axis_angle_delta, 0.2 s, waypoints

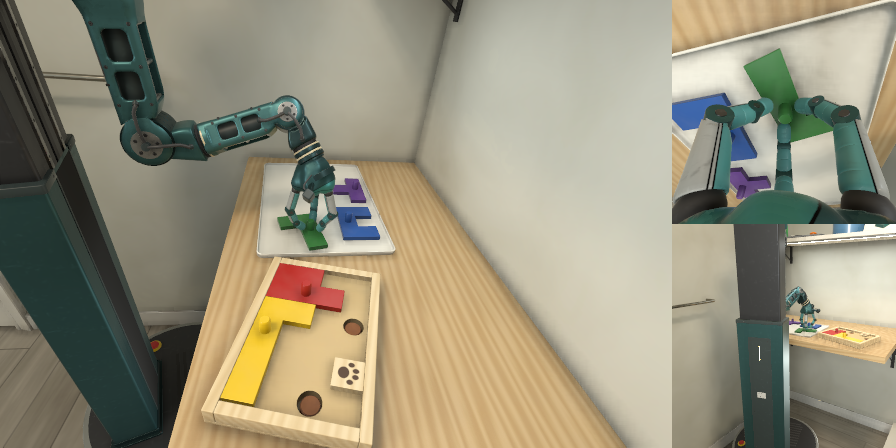R 380 -110 895, 0 0 -100, -54 84 0, 31, tips 0 -24 152, 20 12 152, -20 12 152. Base. Camera 142 -694 1319, 38 74 -56, 91 -41 9

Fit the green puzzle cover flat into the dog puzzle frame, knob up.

position: 0.0 0.0 -0.2; gripper: 1.2; thumb: 0.0 1.1 0.0; index: -1.0 -0.5 0.0; middle: 0.9 -0.5 0.0
base: 0.0 0.0 0.0
